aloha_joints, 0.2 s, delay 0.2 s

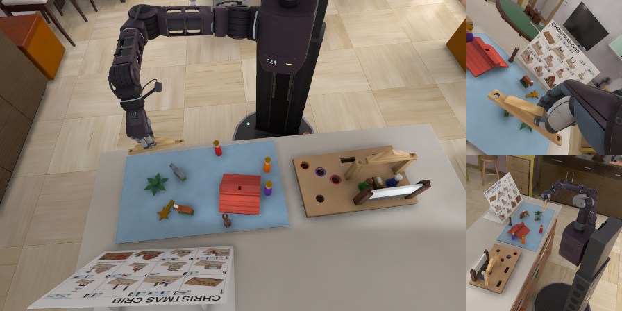R joints 115 69 -110 92 100 -56 -2, 534 -319 941, 0 0 -100, 91 41 0, 13, tips 12 25 104, 20 50 106, 6 51 105, -8 34 49, -18 33 44. Torso joints 541. Base. Camera 854 93 1597, -44 -20 -87, -29 96 -7
[2.004, 1.197, -1.915, 1.605, 1.753, -0.984, -0.042, 0.16, 0.012, 0.025, 0.104, 0.020, 0.050, 0.106, 0.006, 0.051, 0.105, -0.008, 0.034, 0.049, -0.018, 0.033, 0.044, 0.541, 0.000, 0.000, 0.000]

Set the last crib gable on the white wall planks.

[2.023, 0.982, -1.944, 1.671, 1.479, -0.994, 0.593, 0.01, 0.015, 0.046, 0.097, 0.018, 0.038, 0.102, 0.005, 0.042, 0.101, -0.008, 0.035, 0.048, -0.018, 0.034, 0.044, 0.541, 0.000, 0.000, 0.000]
